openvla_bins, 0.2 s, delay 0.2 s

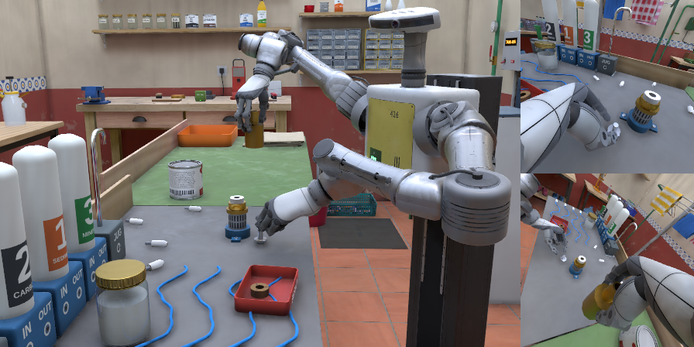R -18 -138 1444, 1 97 24, -66 19 -73, 46, tips 14 20 134, 26 82 135, 8 82 135, -11 47 60. L 20 125 1205, -36 58 73, 84 -13 52, 13, tips 15 -30 134, 17 -70 135, 7 -47 80, -11 -43 71. Base. Camera 457, -1 -97 -23

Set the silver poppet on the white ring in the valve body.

128 128 128 128 128 128 77 128 128 128 128 128 128 128 128 128 128 128 128 126 134 132 128 128 128 31 128 128 128 128 128 128 128 128 128 128 128 128 128 128 128
